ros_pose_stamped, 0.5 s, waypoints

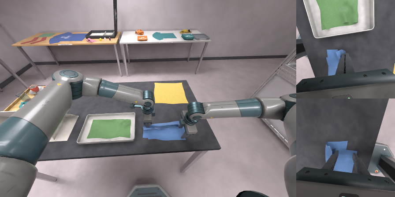R 467 -243 23, 11 0 -99, -99 -1 -11, 58. L 527 -20 26, 1 0 -100, 100 0 1, 2. Base. Camera 137 -6 684, 70 -3 -71, -5 -100 0
right_pose: {position: {x: 0.4667, y: -0.2428, z: 0.0231}, orientation: {x: -0.709, y: 0.703, z: -0.037, w: 0.039}}
right_gripper: {position: 0.0581}
left_pose: {position: {x: 0.5265, y: -0.0197, z: 0.0256}, orientation: {x: 0.705, y: 0.709, z: 0.004, w: 0.001}}
left_gripper: {position: 0.0021}
base: {forward: 0.0000, left: 0.0000, turn_left: 0.000}

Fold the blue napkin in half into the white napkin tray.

right_pose: {position: {x: 0.4663, y: -0.2423, z: 0.0153}, orientation: {x: -0.709, y: 0.703, z: -0.037, w: 0.039}}
left_pose: {position: {x: 0.5266, y: -0.0197, z: 0.0255}, orientation: {x: 0.705, y: 0.709, z: 0.004, w: 0.001}}
left_gripper: {position: 0.0030}
base: {forward: -0.0002, left: 0.0000, turn_left: 0.000}
